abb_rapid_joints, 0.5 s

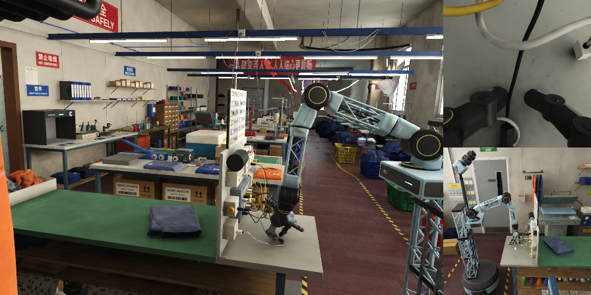R joints 8 63 12 110 92 -38 52, 644 -108 29, 5 -47 -88, -87 -45 18, 16, tips 0 -22 176, 30 123 159, 0 18 178, -30 125 157. Torso joints 711. Base. Camera 876 1412 702, 4 -99 -15, -100 -5 3
MoveAbsJ [8.2,63.4,12.0,109.6,92.4,-38.3,52.0], vmax, fine, tool0;
g_MoveTo 16.5;
Set_thumb [0.0,-21.5,175.6];
Set_index [30.3,122.5,159.0];
Set_middle [0.0,18.2,178.0];
Set_ring [-30.3,124.7,157.0];
Set_torso [711.1];
Set_base [0.0,0.0,0.0];

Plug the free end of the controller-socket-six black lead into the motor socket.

MoveAbsJ [8.1,63.0,12.2,109.8,92.9,-38.5,51.7], vmax, fine, tool0;
g_MoveTo 16.0;
Set_thumb [0.0,-21.8,175.6];
Set_index [30.3,124.4,156.8];
Set_middle [0.0,18.6,178.2];
Set_ring [-30.3,124.9,157.3];
